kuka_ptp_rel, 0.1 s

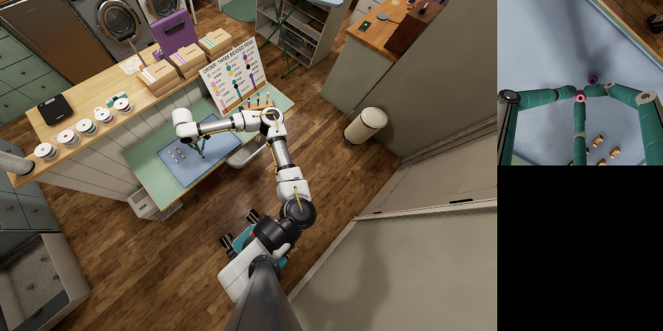R joints 96 35 -86 100 89 -93 -36, 637 -123 62, 1 0 -100, -18 98 0, 11, tips 0 -12 199, 11 6 199, -11 6 199. Torso joints 254. Base. Camera 130 -42 952, 27 -24 -93, -66 -75 0

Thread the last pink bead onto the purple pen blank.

PTP_REL {A1 0.74, A2 1.80, A3 0.22, A4 -0.55, A5 0.60, A6 -0.56, A7 -1.86}
GRIP(0.0)
